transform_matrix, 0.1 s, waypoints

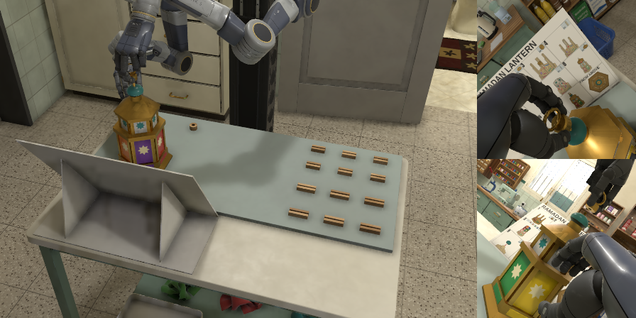R 491 -139 983, 56 41 -72, 58 42 69, 50, tips 14 15 124, 21 79 125, 4 79 125, -12 80 122, -27 82 109. L 586 -85 1134, 0 0 -100, -100 4 0, 17, tips 15 -30 124, 24 -62 125, 6 -62 125, -10 -43 56, -22 -42 51. Base. Camera 1598 583 1813, -73 -27 -63, -35 94 1
right matrix: -0.586 0.583 0.562 0.491 0.810 0.422 0.408 -0.139 0.001 0.694 -0.720 0.983; gripper: 0.050; thumb: 0.014 0.015 0.124; index: 0.021 0.079 0.125; middle: 0.004 0.079 0.125; ring: -0.012 0.080 0.122; little: -0.027 0.082 0.109
left matrix: -0.039 -0.999 0.002 0.586 -0.999 0.039 0.001 -0.085 -0.001 -0.002 -1.000 1.134; gripper: 0.017; thumb: 0.015 -0.030 0.124; index: 0.024 -0.062 0.125; middle: 0.006 -0.062 0.125; ring: -0.010 -0.043 0.056; little: -0.022 -0.042 0.051
base: 0.000 0.000 0.000

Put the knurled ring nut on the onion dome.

right matrix: -0.579 0.586 0.566 0.491 0.815 0.417 0.402 -0.139 0.000 0.695 -0.719 0.983; thumb: 0.015 0.014 0.124
left matrix: -0.039 -0.999 0.002 0.585 -0.999 0.039 0.001 -0.083 -0.001 -0.002 -1.000 1.131; gripper: 0.002; thumb: 0.016 -0.040 0.121; index: 0.022 -0.054 0.123; middle: 0.006 -0.059 0.123
